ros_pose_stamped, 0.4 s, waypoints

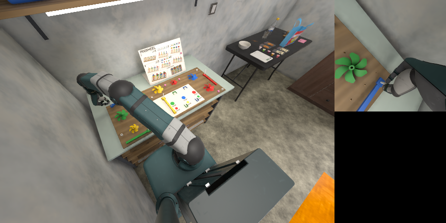R 663 274 96, 17 -55 -82, -1 83 -56, 0, tips 15 36 124, 16 55 125, 7 44 69. Base. Camera 2 139 751, 48 -27 -84, -49 -87 0
pose: {position: {x: 0.6632, y: 0.2740, z: 0.0961}, orientation: {x: -0.031, y: 0.953, z: -0.289, w: 0.079}}
gripper: {position: 0.0000}
thumb: {thumb_x: 0.0153, thumb_y: 0.0359, thumb_z: 0.1240}
index: {index_x: 0.0164, index_y: 0.0551, index_z: 0.1255}
middle: {middle_x: 0.0067, middle_y: 0.0439, middle_z: 0.0689}
base: {forward: 0.0000, left: 0.0000, turn_left: 0.000}

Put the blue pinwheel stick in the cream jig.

pose: {position: {x: 0.6496, y: 0.1997, z: 0.1107}, orientation: {x: 0.044, y: 0.956, z: -0.284, w: 0.067}}
thumb: {thumb_x: 0.0155, thumb_y: 0.0403, thumb_z: 0.1231}
index: {index_x: 0.0170, index_y: 0.0514, index_z: 0.1236}
middle: {middle_x: 0.0066, middle_y: 0.0439, middle_z: 0.0675}
